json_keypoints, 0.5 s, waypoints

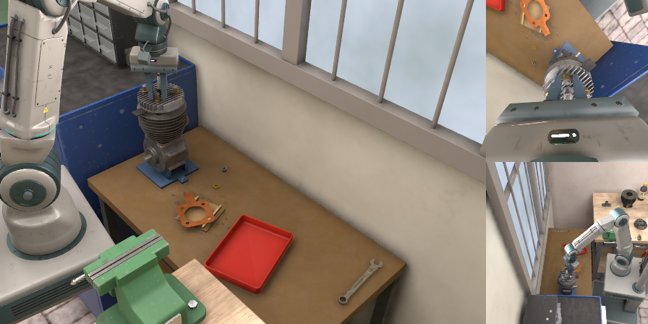R 425 172 276, -1 1 -100, -82 57 1, 22. Base. Camera -38 -881 943, 45 65 -61, 83 -56 2
{"arm": {"points": [425.4, 170.5, 395.7, 441.8, 160.1, 275.5, 407.7, 183.8, 276.0]}, "base": [0.0, 0.0, 0.000]}

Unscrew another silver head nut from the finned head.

{"arm": {"points": [424.7, 170.0, 396.2, 432.4, 165.7, 276.1, 415.9, 177.1, 276.3]}}
